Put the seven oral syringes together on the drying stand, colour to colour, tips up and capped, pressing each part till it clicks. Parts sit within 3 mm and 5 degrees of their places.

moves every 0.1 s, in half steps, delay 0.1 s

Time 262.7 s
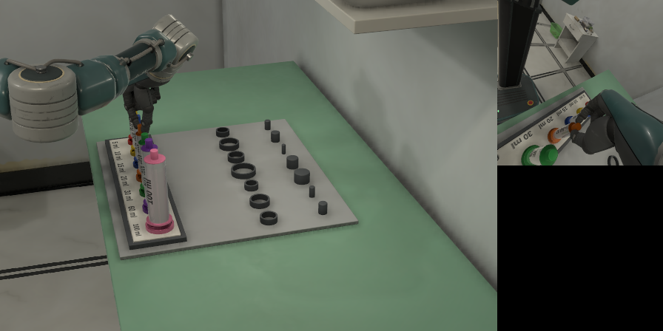C527 R447666617500600501439499579005t516534624i516561625m507545563r490543556l478542551e421616532

R497484501505500504500t500496500m500499503r500498502l500499502
R501468498510500507500i499502500r500499503l500499503e497494497
R511470490513500510500t500497500i499502500m500500506r500498507l501498506e493496491
R519484482513500510500l501499504
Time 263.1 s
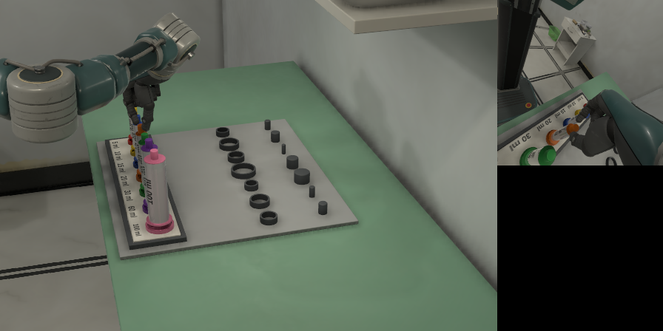C527 R447663617497600504439495579010t516530624i516564625m507544565r490541557l478541552e421616531

R518496484m500500503
R510500491m500500502r500500502l500500502
R503508499m500500502r500500502
R499514502500500500500r500500502l500500502
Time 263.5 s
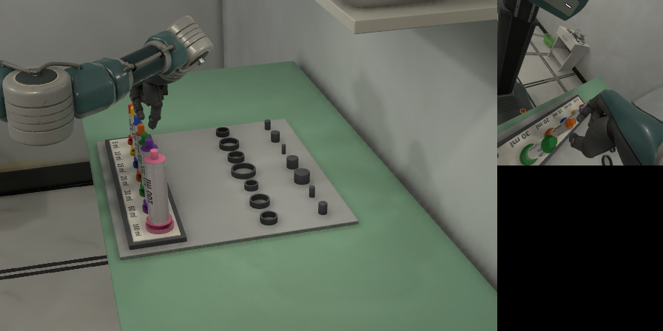C527 R450661614493599510440487579012t515528624i515566625m507544570r490540563l478540557e420617530

R499522502m499500502r500500502
R500526500m499500502
R500532500i500500501l501500501
R501540498m500500502
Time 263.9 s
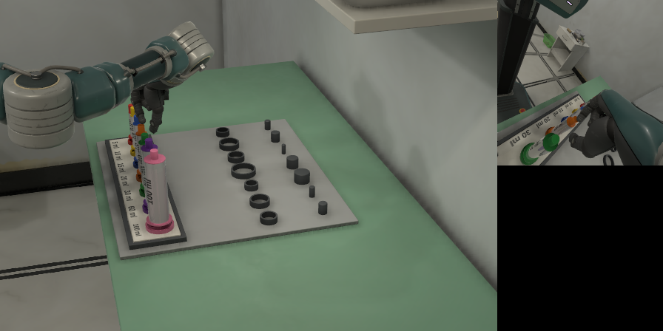C527 R450663614493599511440486579012t515528624i515566625m506544572r490540565l478540559e420618530

R501542498l501499501
hold
Rm500500501
hold
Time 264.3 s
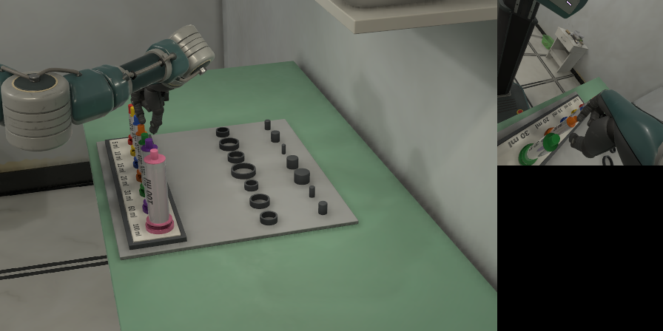C527 R450664614492599514440484578012t515528624i515567625m506544574r490540566l479539560e420619530

hold
R501544498i500498502
R501548498
hold
hold
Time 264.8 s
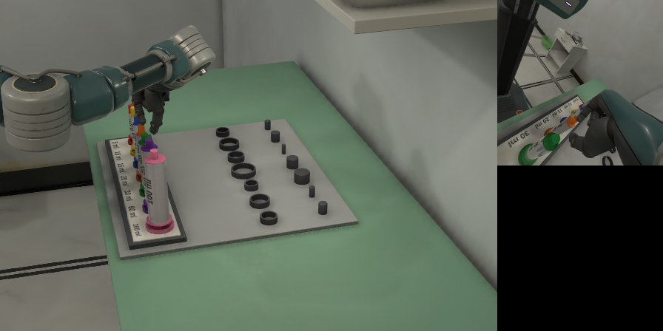C527 R450664614492599514440484578012t515528624i515567626m506544574r490540566l479539560e420620530

hold
hold
R501552498
R501556498
Ri501497500
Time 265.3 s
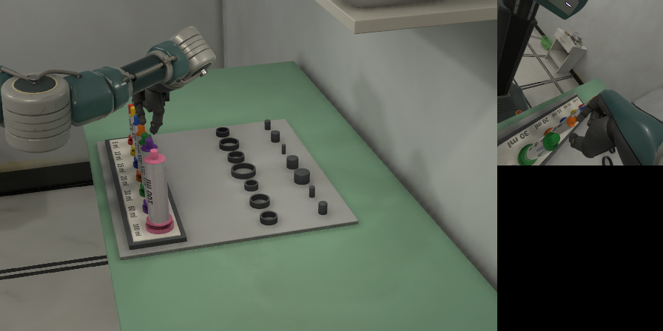C527 R451664614491599515440483578013t515528624i515567626m506544574r490540566l479539560e420620530

hold
R501556498
Ri501496500
R501554498
R501542498
R501526498i501496500
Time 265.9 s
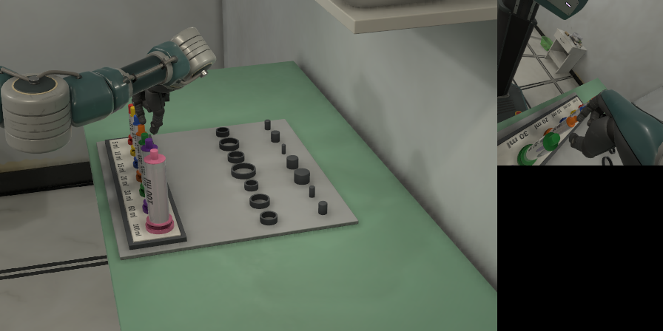C527 R451664614491598515440483578013t515528624i515567626m506544574r490540566l479539560e420620531

R501510498e499486497
R499494497
R498482499i500495499
R496474500
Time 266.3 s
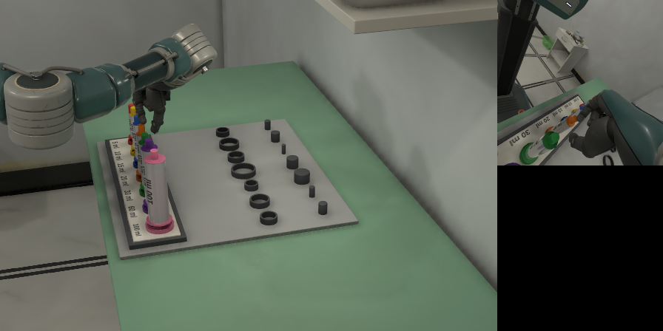C527 R451663614492599512440485578012t515528624i516566626m506544574r490540566l479539560e420618530

R495478502i499501500
Ri500503500
Ri500503500
hold
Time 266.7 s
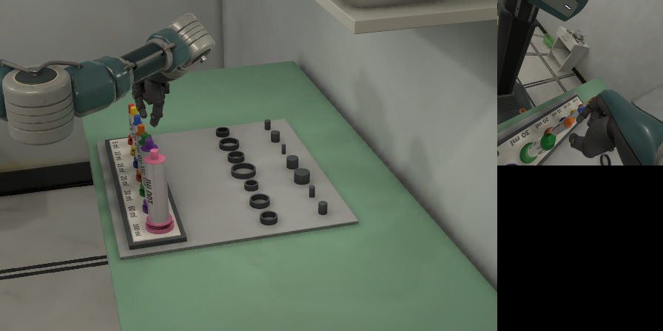C527 R451659613493599511440487579011t515528624i515564625m506544574r490540566l479539560e420616530

hold
R497508503
R495514502
R495518502
R497518501
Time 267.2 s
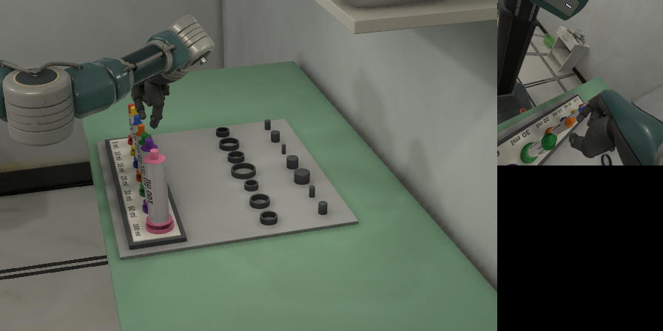C527 R451661613493599510440487579012t515528624i515565625m506544574r490540566l479539560e420617530

R499524502
R501528503
R502538501
R503548499
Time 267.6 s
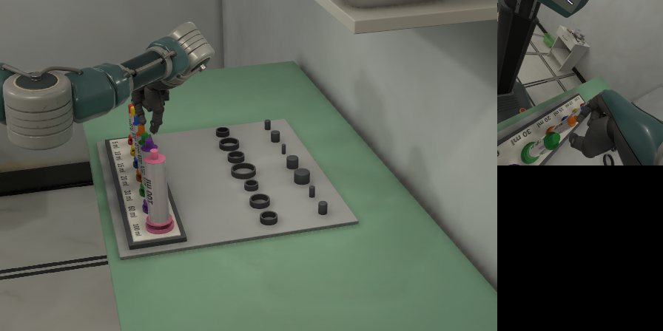C527 R451663614493599511440487579012t515528624i516565625m506544574r490540566l479539560e420618530

R501546498i499502502
hold
Ri499503503
R502546496i499504503
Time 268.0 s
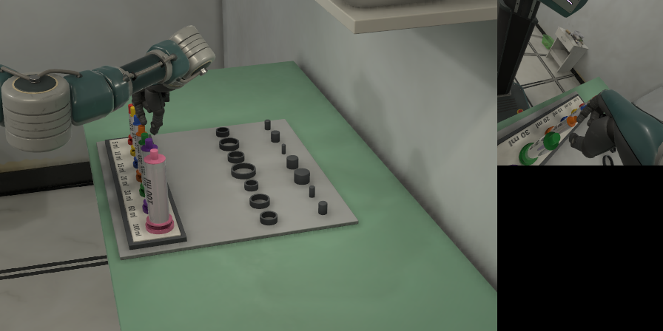C527 R451664614492599513440485578011t515528624i515564624m506544574r490540566l479539560e420620531

hold
Ri500503502
hold
R498532499e500500500
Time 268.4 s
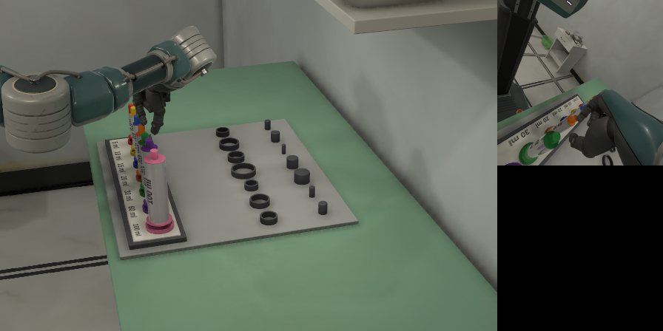C527 R451664614492599514440484578013t515528624i515567626m506544574r490540566l479539560e420620530

R498512499i500501501e499492497
R494478499e498480495
R487440499e497464492
R473404497t499494500i500505499e491452485
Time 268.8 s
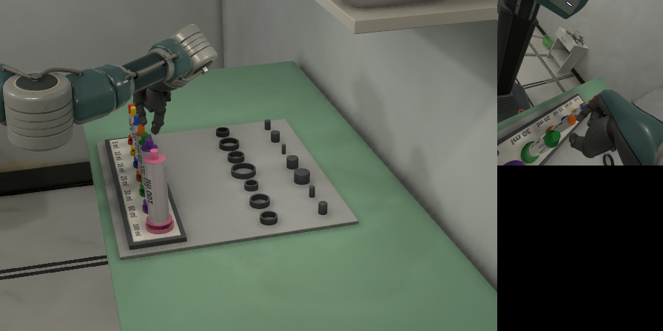C527 R451663613492599512440486579013t515528624i515568627m506544574r490540566l479539560e420618530

R456396492t499488501i500510499e485454478
R446404490t500484501i500514499e478460475
R440418487t500482500i500516499
R448438490t500482500i500517500
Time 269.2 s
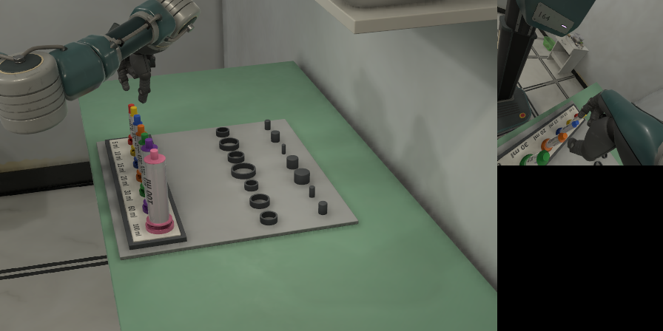C527 R444643612493599511440487579029t515517625i515578626m506544574r490540566l479539560e417609526

R459456493t500482500i500517500
R477476499t500482498i500517498
hold
hold
